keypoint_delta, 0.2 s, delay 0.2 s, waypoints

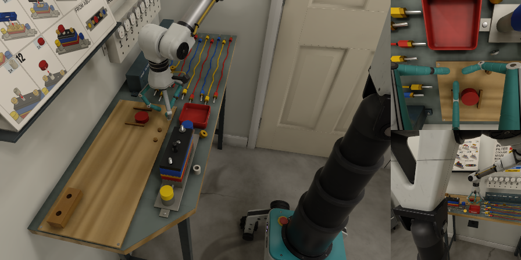R -122 668 719, 0 100 0, -68 0 -74, 31, tips 0 -22 168, 19 11 167, -19 11 167. Base. Camera 663, -2 72 69, 100 3 0

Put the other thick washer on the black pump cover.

R514478446506500485494500513t500500500i500500500m500500500 B500500500
